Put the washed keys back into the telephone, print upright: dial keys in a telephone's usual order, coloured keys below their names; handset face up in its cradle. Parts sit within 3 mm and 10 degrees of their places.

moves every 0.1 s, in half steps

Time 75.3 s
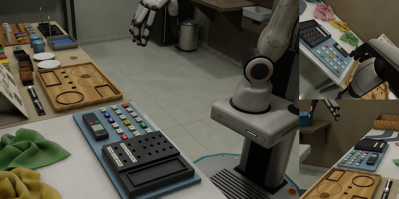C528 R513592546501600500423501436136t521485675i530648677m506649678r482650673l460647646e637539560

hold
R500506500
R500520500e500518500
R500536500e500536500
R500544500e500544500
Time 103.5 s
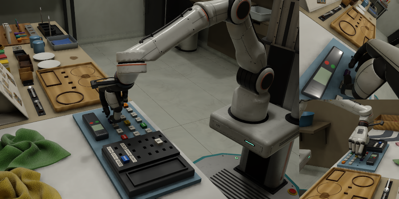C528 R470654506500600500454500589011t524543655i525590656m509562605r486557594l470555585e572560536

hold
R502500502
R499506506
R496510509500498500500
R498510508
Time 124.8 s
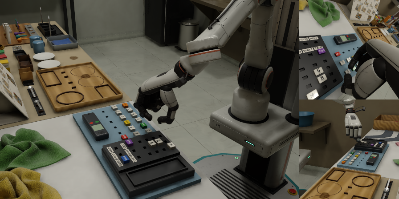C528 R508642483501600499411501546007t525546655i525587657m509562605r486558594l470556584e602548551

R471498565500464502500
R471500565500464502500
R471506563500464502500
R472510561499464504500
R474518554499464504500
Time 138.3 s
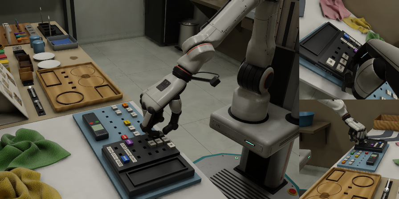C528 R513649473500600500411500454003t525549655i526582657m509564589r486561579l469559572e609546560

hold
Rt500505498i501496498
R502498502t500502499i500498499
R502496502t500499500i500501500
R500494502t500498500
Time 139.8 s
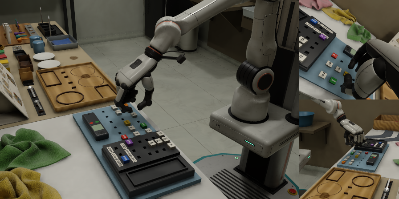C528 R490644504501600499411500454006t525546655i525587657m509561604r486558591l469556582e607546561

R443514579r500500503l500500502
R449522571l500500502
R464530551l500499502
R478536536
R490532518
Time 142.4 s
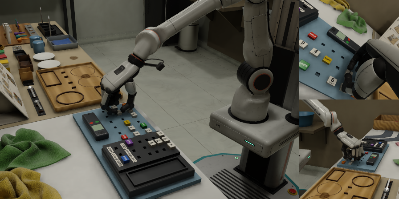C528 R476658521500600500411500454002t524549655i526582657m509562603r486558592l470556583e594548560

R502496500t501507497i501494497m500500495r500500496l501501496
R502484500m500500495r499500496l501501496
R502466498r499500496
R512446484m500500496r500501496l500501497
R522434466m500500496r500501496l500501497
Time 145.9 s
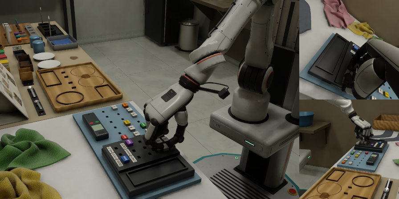C528 R516648455500600500409500458003t525549655i526582657m509564589r486560580l469560572e602547551

hold
hold
hold
Rt500504498i500497499
R500496502t500500499i500499500
Rt500499500i500501500
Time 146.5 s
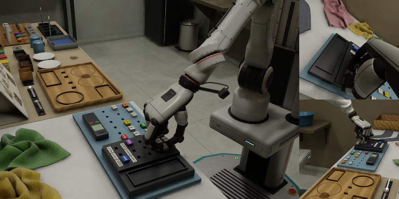C528 R516648455500600500409500458003t524549654i526582657m509564589r486560580l469560572e602547551

R500492502t500498500i500502499
R496484509t500497501i500503500
R489476520500498500500t500498500i499504500m500499506r500499502l501498504
R473482545m500499508r500497509l500498504
R458492568500498500500m500499508l501497508
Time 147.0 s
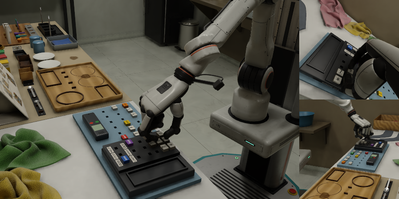C528 R511644462500600500410500457007t524546655i525586657m509563596r486558585l469558576e604547554

R448496585t500501500m499500508r500499505l500499505
R443500588500498500500m500500503r500500503l500500505
R447510582500498500500m500500503r500500503l500500502
R455522574m500500503l501500502
R470534553502498502500r500500503l501500502
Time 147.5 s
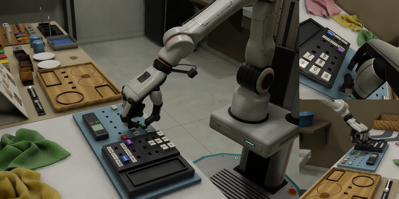C528 R498648483500600499410500456006t524547655i525587657m509562602r486557591l469557582e604547558

R481540531m500500503r500500503l501500502
R493536515502498500500m500500503
R499524506500498500500l500499501
R500510502
Rl501499501
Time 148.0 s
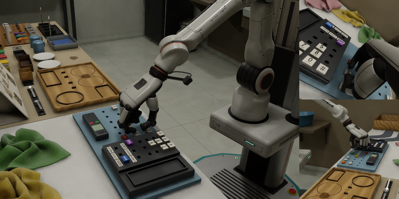C528 R496655486500600500411500454006t524547655i525587657m509562605r486557594l469556584e602547557

hold
hold
R496504499
R492510498
R494512499
R498508500
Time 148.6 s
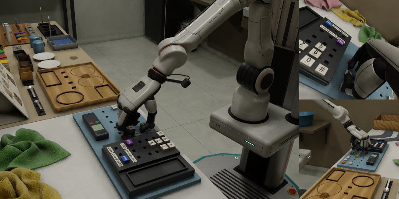C528 R494657485500600500411500454006t524547655i525587657m509562605r486557594l470556584e600547556

R502506500
R502504500
hold
R500500502
Rt500503500i500497500
Rt500505500i501495500
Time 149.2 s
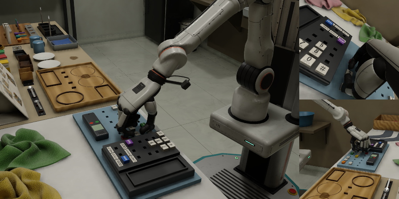C528 R494658485500600500411500454005t525547655i525587657m509562605r486557594l470556584e599547555

Ri501495500
Rt500504500i501494500
Rt500500499i500498499
R502500500t500502498i500497498m500500498r500500498l500500498
Rt501505496i501495496m500499495r500500496l500500496
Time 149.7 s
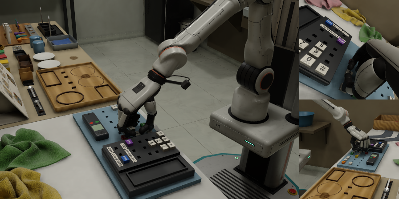C528 R494658485500600500411500454002t524549655i526583657m509562605r486557593l470556584e599547555

Rt501506497r500500496l501500496
R500496502t501507497i501494497m500500495r500500496l501501496
R502480502m500500495r500500496l501501496
R502460498r500501496
R510436490i501494498m500500496r500501496l500501497
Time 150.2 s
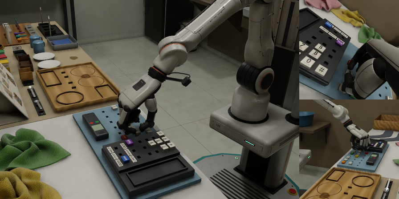C528 R495654485500600500411500454001t524549655i526583656m509562597r486557587l470557578e601547556

R519420478m500500496r500501496l500501497
R538436459
R552466442500502500500m500500496r500501496l500501497
R552496444
R540512458500502498500m500501497r499501497l500501498
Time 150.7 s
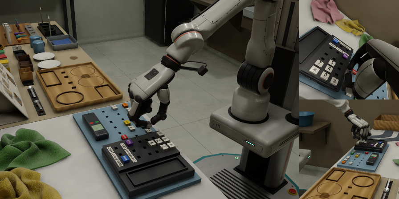C528 R505641474499600500411499455001t524549655i526583657m509562591r486558581l469558573e607546559

R524520477500502498500
R510518490m500502498r499502499l500501499
R505510497498502500500
hold
hold
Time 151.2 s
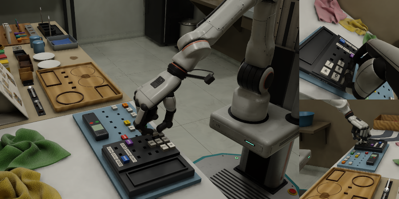C528 R508645470500600500410499457002t524549655i526583657m509564589r485560580l469560572e606546557

R500498502
R500500502
R500504502
R502508502500502500500
R502508502
R500506502
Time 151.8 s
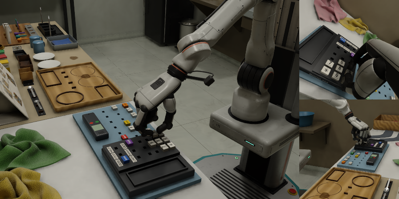C528 R508646470500600500409500458002t524549655i526583657m509564589r485560580l469560572e605547557

R500506502
R500506502
R502504502
hold
hold
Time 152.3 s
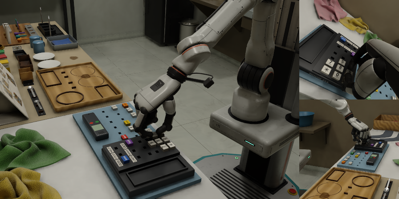C528 R508648470500600500409499458002t524549655i526583657m509564589r485560580l469560572e605547557

Rt501505498i501495498
R500498502t500502499i500498499
R500496502t500499500i500501500
R500494502t500498500i500502500
R499484506t500497500i500503500
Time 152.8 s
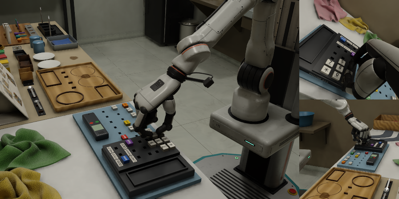C528 R508647470500600500409500458003t524549655i526583657m509564589r485560580l469560572e605547557

R493478515500498500500i499504500m500499505r500499502l501498503
R476482536m500499508r500499505l500498504
R461490557500498500500m500499508r501496507l501497508
R451494571m500500509r500498509l501499505
R448500576i500499500m500499508
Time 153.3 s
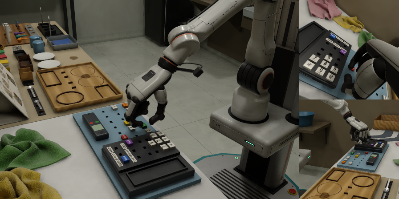C528 R500644481500600500410500456007t524546655i525587657m509562598r486557587l469557579e606546559

R454514569500498500500m499499507r500501505l500500502
R463526557m499500503r500500503l500500502
R475536537i500500499m500500502r500500503l500500502
R487538522502498502500l500500502
R496530509
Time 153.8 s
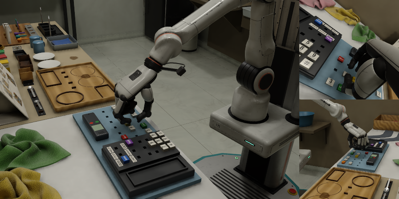C528 R491652494500600500411500454007t524546655i525587657m509561605r486557593l469557582e602547558

R499518504l501499502
hold
R502504500
R502500500500498500500l501499501
hold
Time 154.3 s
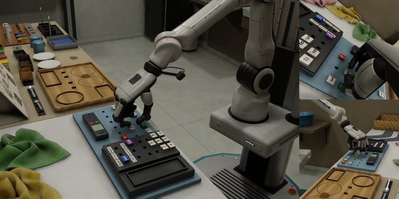C528 R491654495500600500411500454007t524546655i525587656m509561605r486557594l470556584e601547558

hold
R496504499
R492512498
R494514499
R498510500
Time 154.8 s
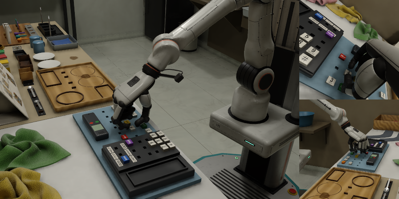C528 R490657494500600500412500453007t524546655i525587656m509561605r486557594l470555585e599547557

R502506500
R502504500
hold
hold
Rt500503500i500497500
Rt500505500i500495500
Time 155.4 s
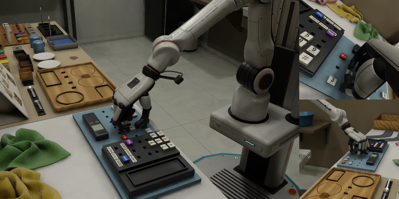C528 R490658494500600500412500453006t524547655i525587656m509561605r486557594l470555585e599547557

hold
Rt500504500i501495500
Rt500499499i500499499
Rt500501498i500497498m500500499r500500498l500501499
Rt501504497i501496497m500500496r500500496l500500496
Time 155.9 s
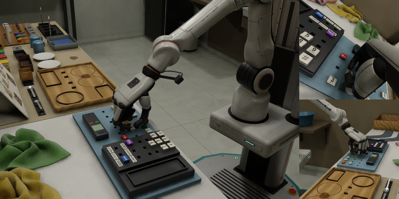C528 R490658494500600500412500453002t524549655i525583656m509561605r486557594l470555584e599547557

Rt501506498i501495498m500499495r500500496l501500496
R502496502m500500495r500500496l501501496
R502482500m500500495r500500496l501501496
R503462497i501494497m500500495r500500496
R510440482t500506497m500500496r500501496l500501497
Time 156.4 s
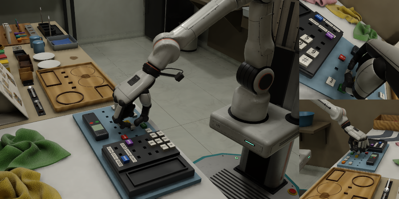C528 R490654494500600500411500453001t525550655i526583656m509561597r486557587l470556578e601547557

R519428461m500500496r500501496l500501497
R533440436i501494498m500500496r500501496l500501497
R544460414500502498500
R548482404m500501497r499501497l500501497
R549492402500502500500
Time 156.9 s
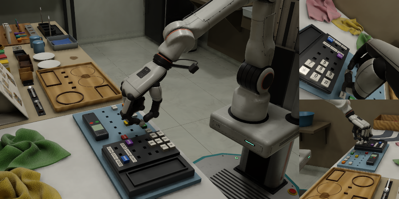C528 R499641475500600500411500455001t524550655i526583657m509561592r486558582l470558574e604547557

R546498406
R542502415t501506497i501494497m500502498r500502499l500501499
R536510430498502498500
R528514449
R517518471r499502499
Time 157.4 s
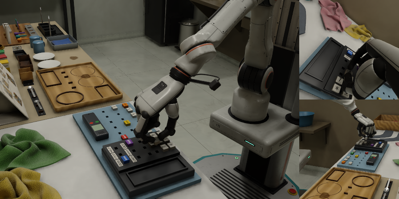C528 R510643454500600501410500457002t524550655i526583657m509564589r486560580l469559572e600548549

R507516489498500500500
R500510500
hold
hold
R502498502
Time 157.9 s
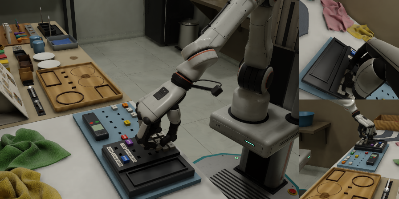C528 R511645452500600500410500457002t524550655i526583657m509564589r485561579l469559572e599548548

hold
R500502502
R500506502
R500508502
R502506502
R502506502
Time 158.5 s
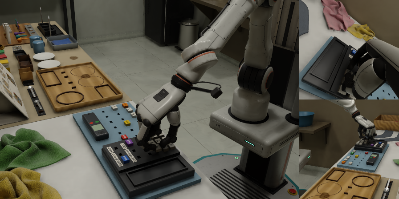C528 R510647452500600500410500456002t524550655i526583657m509564589r485561579l469559572e599548548

R502506502
R500504502
hold
hold
R502498502
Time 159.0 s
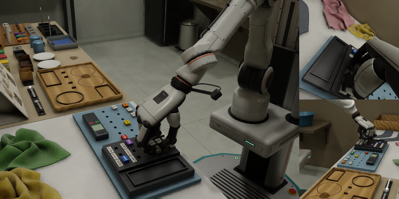C528 R510648452500600500410500457002t524550655i526583657m509564589r485561579l469559572e599548547

Rt501505498i501495497
Rt500502499i500498499
R500496502t500499500i500501500
R500494502t500498500i500502500
R502492502t500497500i500503500
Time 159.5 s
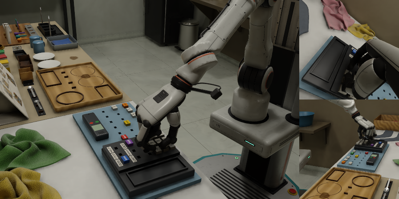C528 R510647452500600500410500456004t525548655i526584657m509564589r485561579l469559572e599548547

R500486508i500504500m500499505r500498503l501498503
R496478520t500499500i499502500m500498510r500499505l500498505
R487482546m500497511r501495507l501497509
R479490573m499499510r500498508
R475494591m500500503r500500505l501500504
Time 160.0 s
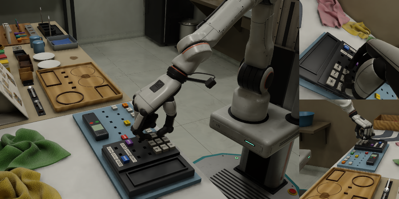C528 R507644464500600500410500456006t524547655i525587657m509561601r486557588l469556581e602547553

R474496597m500500503r500501505l501500502
R473498601m500500503r500500503l501500502
R472498598500498500500r500500503l501499503
R472498598r500500502
R474500599502500500500m500501501r500500502
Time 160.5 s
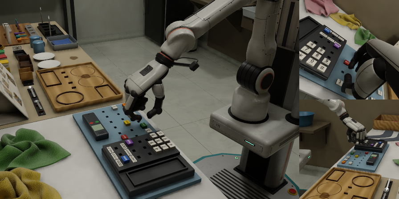C528 R499644491500600499410500455006t524547655i525587657m509561604r486558593l470556584e609546562

R474502597m500501501
R473508594
R476516589502498500500
R479524575
R485530556
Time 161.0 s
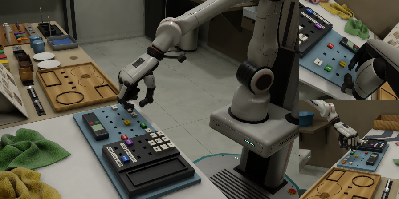C528 R493648514500600499411500455006t524547655i525587657m509562605r486557594l470556584e612546563

R492536537
R496530520
R498522508
R500510502
hold
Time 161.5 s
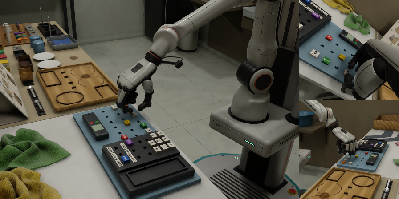C528 R492654518500600499411500455006t524547655i525587657m509562605r486557594l470556584e609546562

hold
R497506497
R493512496500498502500
R495514497
R500510500500500500500
